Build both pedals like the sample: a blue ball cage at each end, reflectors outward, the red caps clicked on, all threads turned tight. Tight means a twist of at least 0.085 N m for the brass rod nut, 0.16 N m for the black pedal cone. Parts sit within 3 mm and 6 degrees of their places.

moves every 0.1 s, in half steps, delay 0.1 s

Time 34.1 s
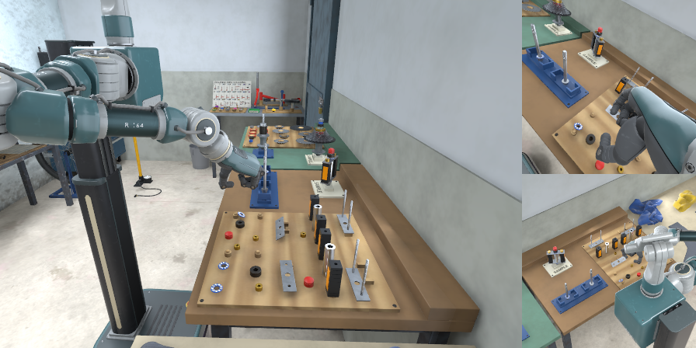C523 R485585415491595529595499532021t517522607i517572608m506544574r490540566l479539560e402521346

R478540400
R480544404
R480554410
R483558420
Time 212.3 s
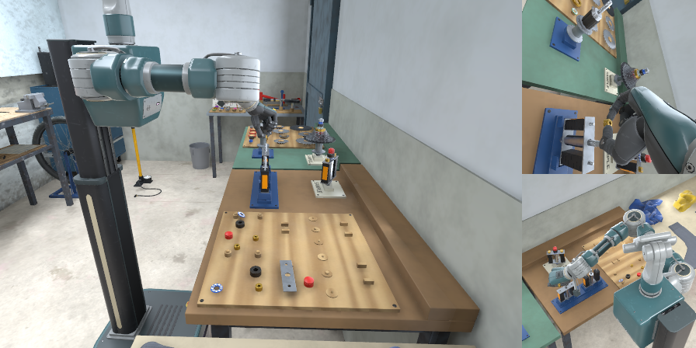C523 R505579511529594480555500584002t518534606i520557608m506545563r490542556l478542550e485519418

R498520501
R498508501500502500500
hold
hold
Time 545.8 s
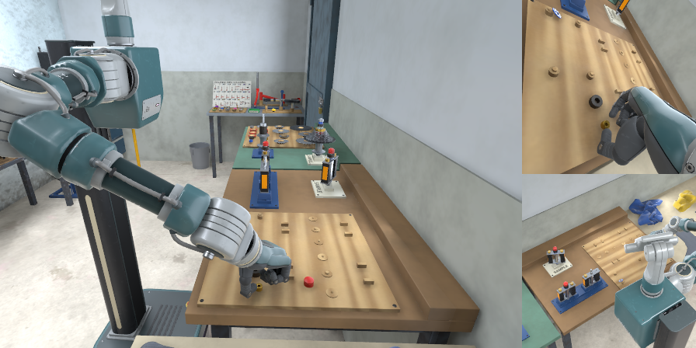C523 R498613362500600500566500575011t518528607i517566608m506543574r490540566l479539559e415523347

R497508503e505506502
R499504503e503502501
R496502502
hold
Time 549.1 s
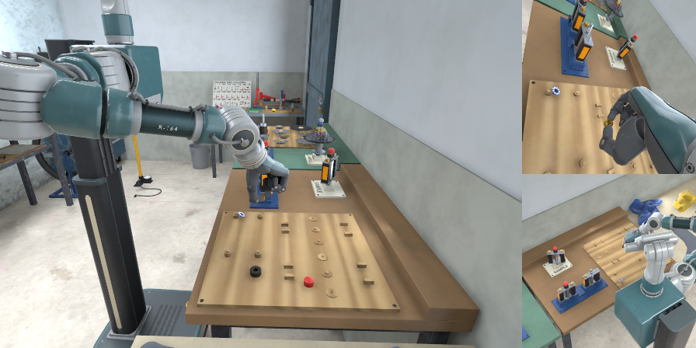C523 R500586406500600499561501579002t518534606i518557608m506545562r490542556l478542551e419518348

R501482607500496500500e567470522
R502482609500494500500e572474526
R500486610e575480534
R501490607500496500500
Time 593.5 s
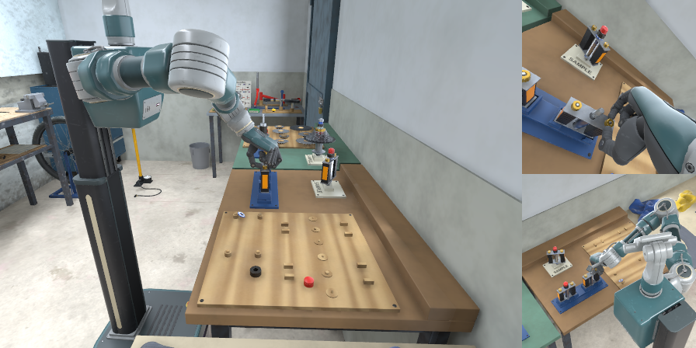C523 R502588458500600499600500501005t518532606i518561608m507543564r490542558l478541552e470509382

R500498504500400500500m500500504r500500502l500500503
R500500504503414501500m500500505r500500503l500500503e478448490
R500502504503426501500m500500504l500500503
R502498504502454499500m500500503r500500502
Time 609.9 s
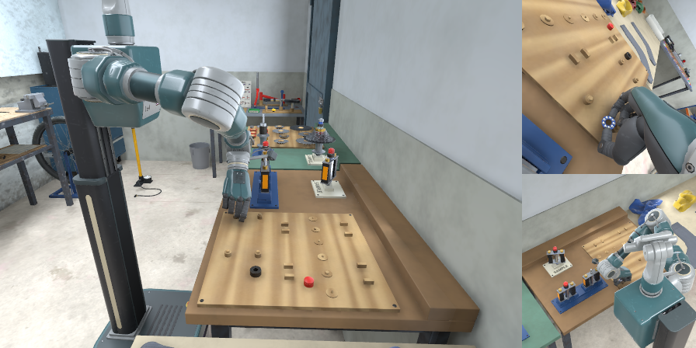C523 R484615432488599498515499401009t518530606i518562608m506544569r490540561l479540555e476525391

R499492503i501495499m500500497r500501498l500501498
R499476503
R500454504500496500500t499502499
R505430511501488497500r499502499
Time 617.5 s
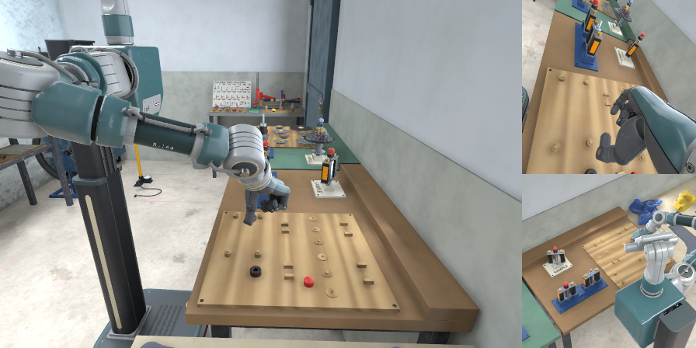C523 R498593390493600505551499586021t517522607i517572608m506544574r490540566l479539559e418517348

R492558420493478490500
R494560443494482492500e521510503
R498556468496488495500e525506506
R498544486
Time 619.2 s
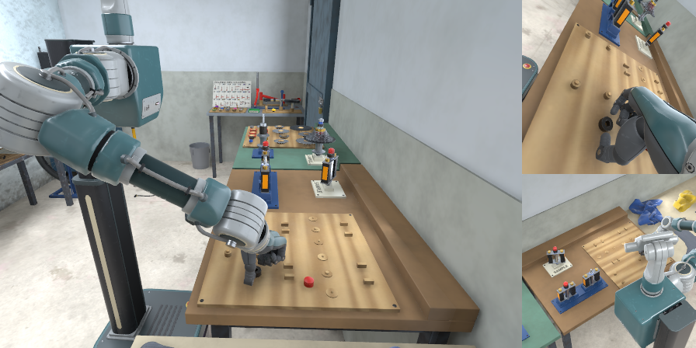C523 R497614374500600500536500593021t517522607i517572608m506544574r490540566l479539559e422522349

R497504503
R497502503
R499500503
hold
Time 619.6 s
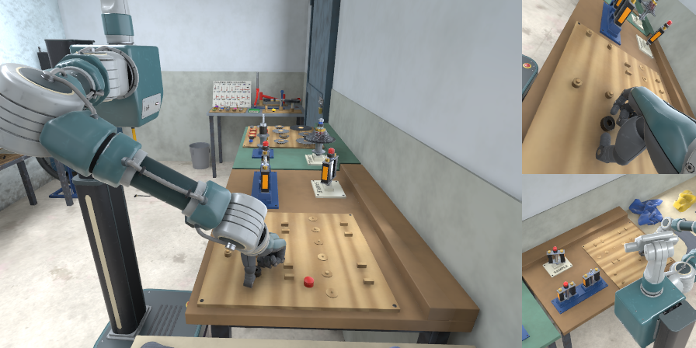C523 R496615374500600500536500593021t517522607i517572608m506544574r490540566l479539559e422523349

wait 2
Rt500505500i500495500
hold
Ri500495500
Ri501495500
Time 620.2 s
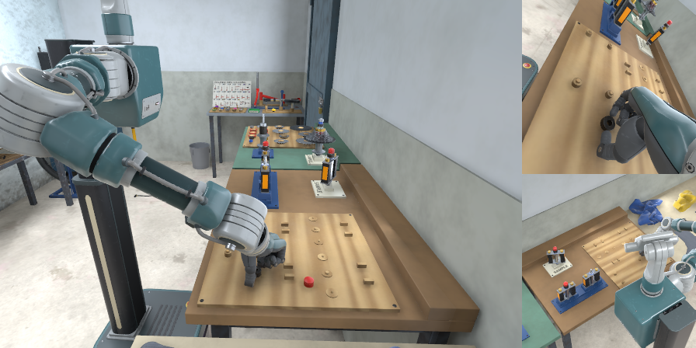C523 R497615374500600500536500593015t517526607i517567608m506544574r490540566l479539559e423523349

Rt501501500i501495500
Rt501502500i501495500
Rt500499499i500499499
Rt500502498i500498498m500500499r500500499
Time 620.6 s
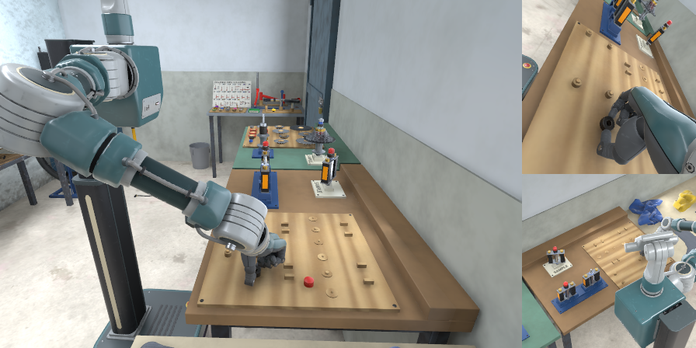C523 R497615374500600500536500593011t518527607i518563608m506544574r490540566l479539559e423523349

Rt500505498i501496498m500500497r500500497l500500498
Rt500507498i501494498
Rm500500497r500500497l501500497
Rt500507498i501492497m500500497r500500497
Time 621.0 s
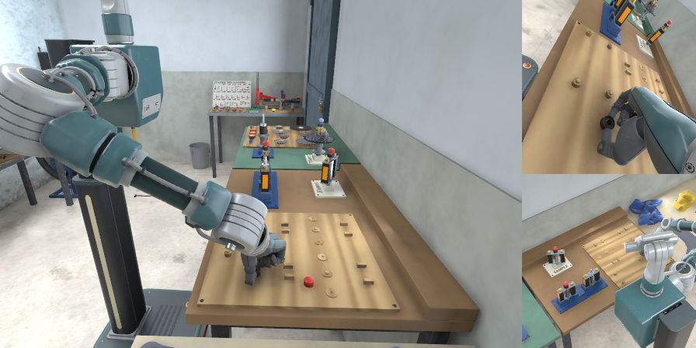C523 R497615374500600500536500593010t517529606i518563608m506544571r490540563l479539558e423523349

Ri501491497m500500497r500500497l501501498
Rt501507497m500500497r500500497l500500498
Ri502491496m500500497r500500497l500500498
R498490501m500500497l500500498
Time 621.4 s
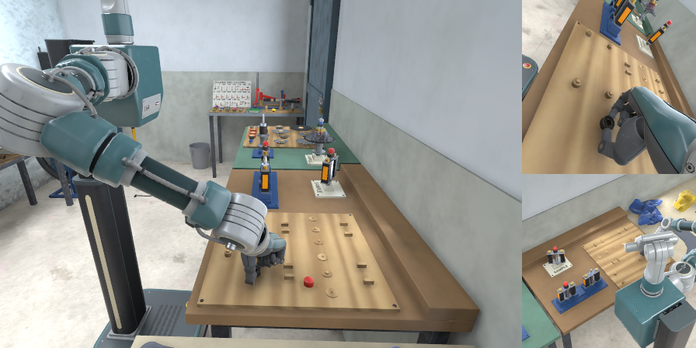C523 R497615374500600500536500593009t517529607i518563608m507544567r490540560l479540555e423523349

R499472503m500500497r500501498l500501498
R498450510
R497430523498496501500m500501498r500501498l500501498
R500422542498492501500
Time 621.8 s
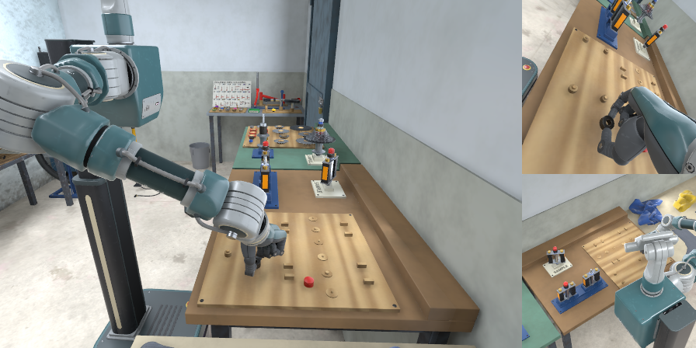C523 R497608375500600500536500593009t518529607i518563608m507544564r490541558l479540552e420521348

R503422563500488500500
R504430580500486500500r499502499l500501499
R505440592500484500500
R506450599500482500500
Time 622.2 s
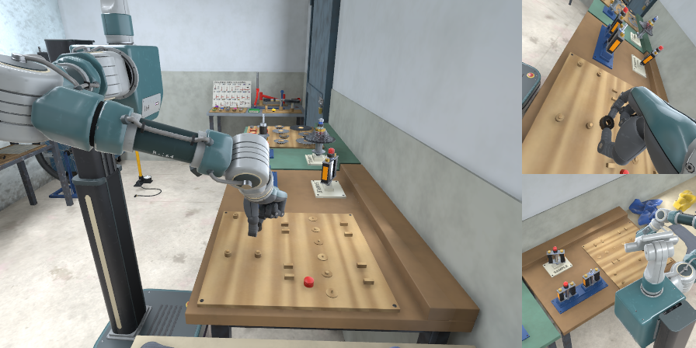C523 R497593388500600499528501596009t518529607i518563608m507545563r490542556l478542551e419518348

R504458599501480502500e543476513
R503462602500480500500e549470515
R504466604500482500500e558474521
R503470607500482500500e557482522
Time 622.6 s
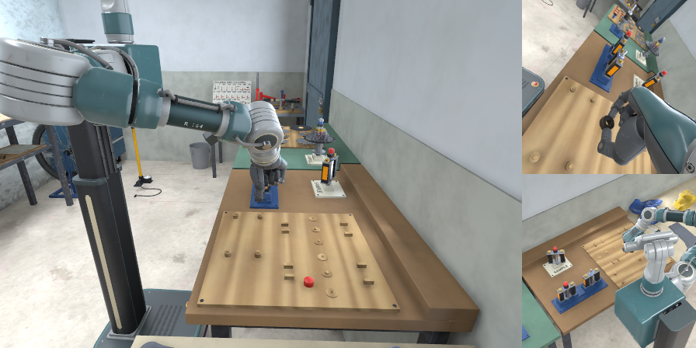C523 R499584408501600499514501599009t518529607i518563608m507545563r490543556l478542550e427514350

R504472604502480499500e564484530
R505474606502480499500e566484533
R505478606500480500500e572484542
R504480608500480500500e572486546
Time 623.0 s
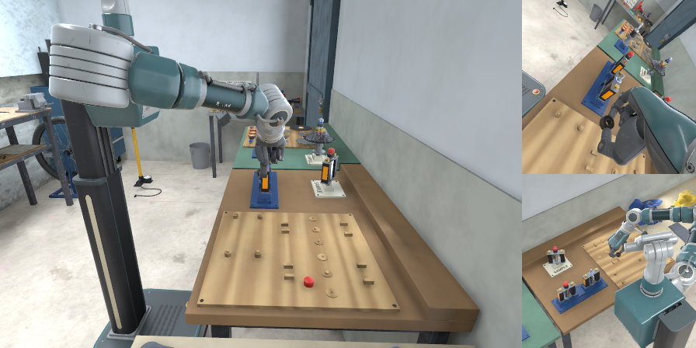C523 R501579430501600499501501600009t518529607i518563608m507545563r490543556l478542550e441510356

R504482608502480499500e573490552
R505486606502482499500e571488558
R504492604500482500500
R503498593500484500500
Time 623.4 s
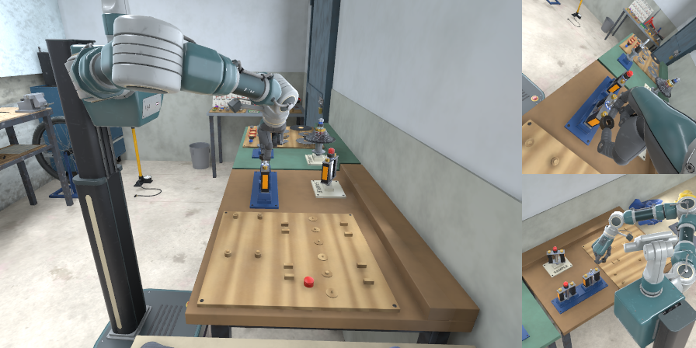C523 R502576452501600499487501599009t518529607i518563608m507545563r490543556l478542550e456506367

R502502581500486500500
R500510557502490499500e537508542
R498516534502494499500e520506524
R498516514
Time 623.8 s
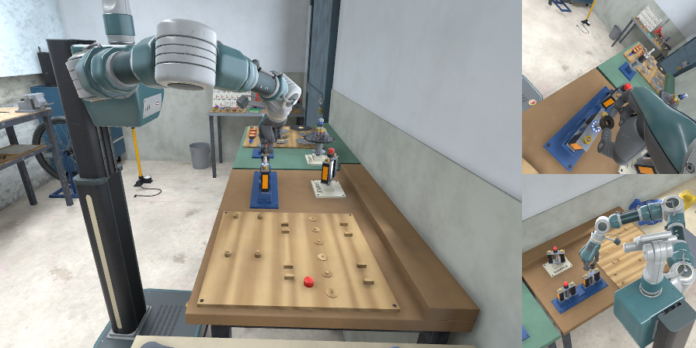C523 R503577466500600499477501597009t518529607i518563608m507545563r490543556l478542550e467507379

R500508504
hold
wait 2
R499500503500498500500
R501502502
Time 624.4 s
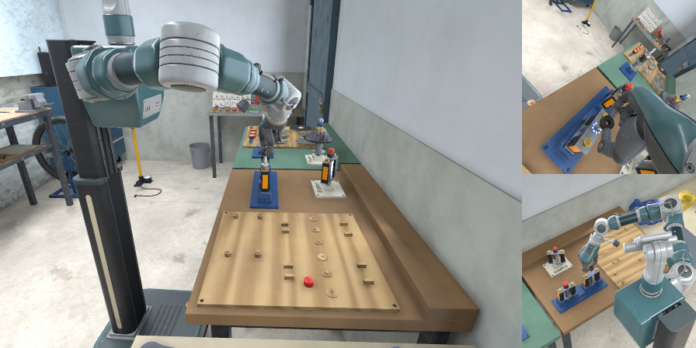C523 R503579467501600500477500597009t518529607i518563608m507545563r490543556l478542550e468507380

R501504502
R499506503499500498500
R497506503
R497506503
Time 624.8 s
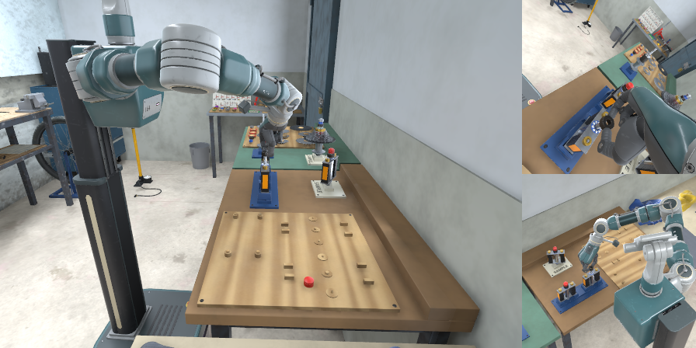C523 R504580467501600500476500597009t518529607i518563608m507545563r490543556l478542550e469508381

R499504503
R498504501
R498506501
R498510501
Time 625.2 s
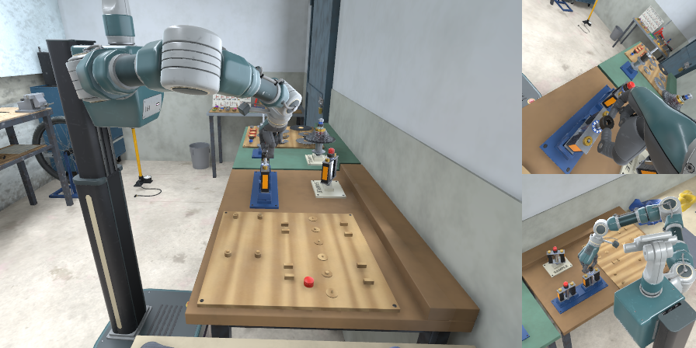C523 R504581467501600500476501597009t518529607i518563608m507545563r490543556l478542550e469509381

R499512503
R499512503
R498512501
R498512501
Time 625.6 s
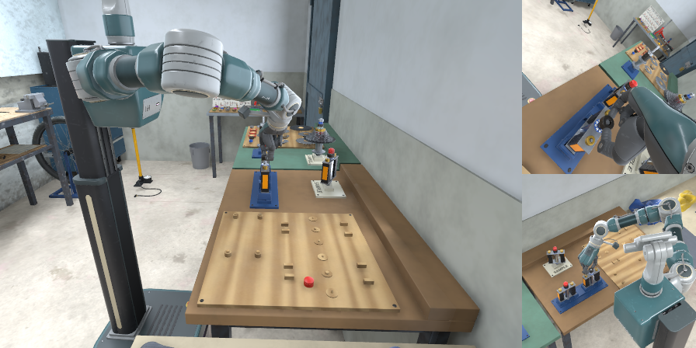C523 R504583467501600500476501597009t518529607i518563608m507545563r490543556l478542550e469510381

R499510503
R499508503
hold
R496502502t499506497i501490494
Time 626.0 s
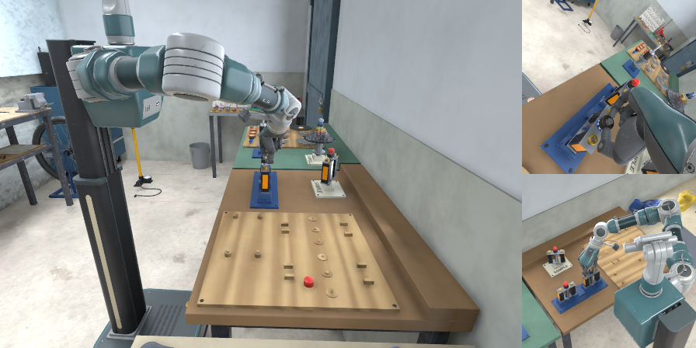C523 R504586467501600500476501597009t518530607i518563608m507545563r490543556l478542550e469511381

hold
hold
hold
hold
R498500501500518500500
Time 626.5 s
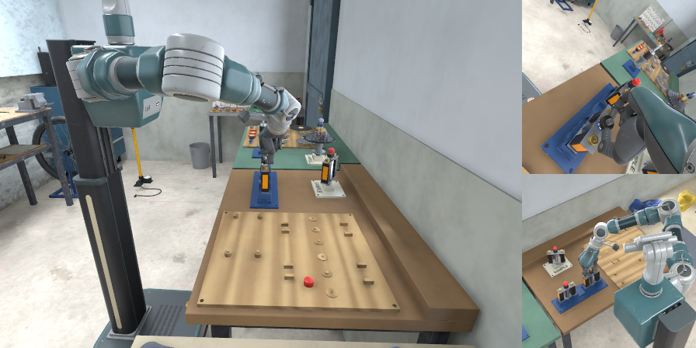C523 R503586467501600500476501597009t517530607i518563608m507545563r490543556l478542550e469511381

R500500500500540500500e488476488
R499500498500554500500
R499500498500560500500e485438496
R497500499500562500500
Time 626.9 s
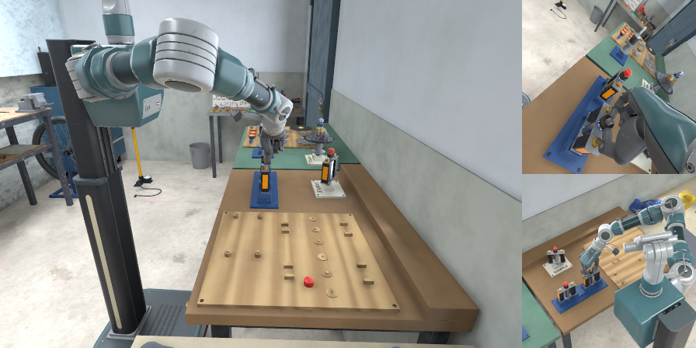C523 R504586467501600499505501600009t516530607i518562607m507545563r490543556l478542550e467507379

R498500501499556498500
R496500502500540500500
R496500502500528500500e502428552
R496500502500522500500e503436554
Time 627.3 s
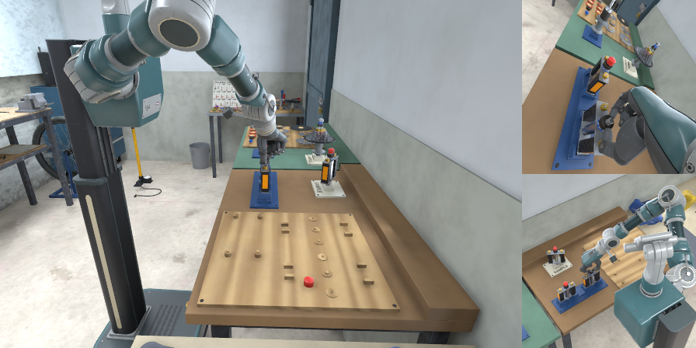C523 R504586466501600499538500592009t516530607i518562607m507545563r490543556l478542550e466489386

R494500501498522501500e502458537
R495500503499522503500e499496503
R495500503500522500500e497530470
R495500503502522499500
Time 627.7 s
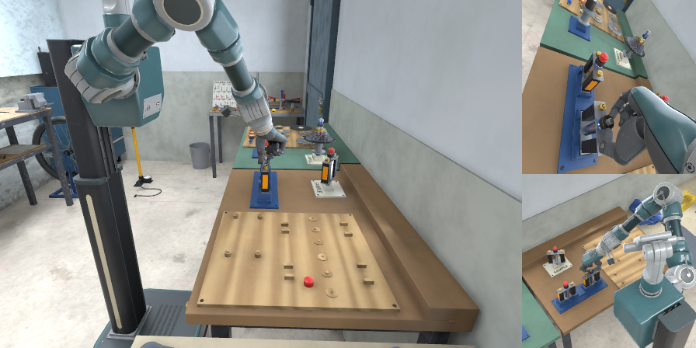C523 R504586466500600499552501585009t516530607i518562607m507545563r490543556l478542550e466481392

R495500503500524500500
R495500503500524500500
R495500503500528500500
R494500501500556500500
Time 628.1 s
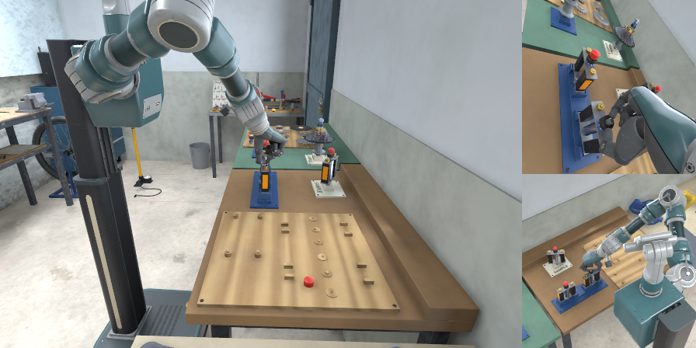C523 R503586466501600499565500576008t515530607i518562607m507545563r490543556l478542550e466489385

R494500501500588500500e519564493
R494500501500608500500t503506497i502491496
R492500502499614498500e550534561
R493500503499616498500e555526585
